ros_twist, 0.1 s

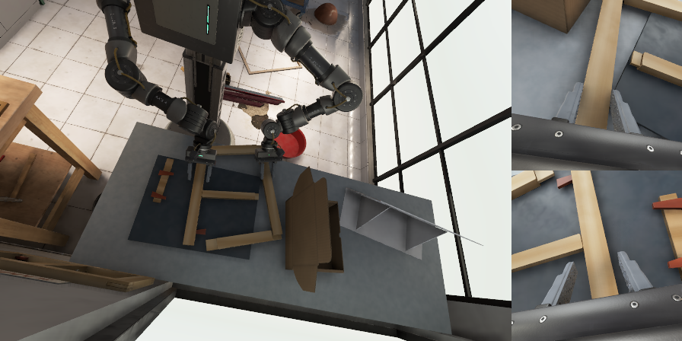R 536 181 905, 63 11 -77, 17 -99 0, 60. L 429 454 883, 65 27 -71, 39 -92 1, 40. Base. Camera 859 294 1803, -43 10 -90, -23 95 21

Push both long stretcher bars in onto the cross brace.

right_twist: {linear: {x: 0.021, y: 0.003, z: -0.063}, angular: {x: -0.03, y: 0.00, z: 0.06}}
right_gripper: {position: 0.060}
left_twist: {linear: {x: 0.000, y: 0.000, z: 0.000}, angular: {x: 0.00, y: 0.00, z: 0.00}}
left_gripper: {position: 0.030}
cmd_vel: {linear: {x: 0.000, y: 0.000}, angular: {z: 0.00}}
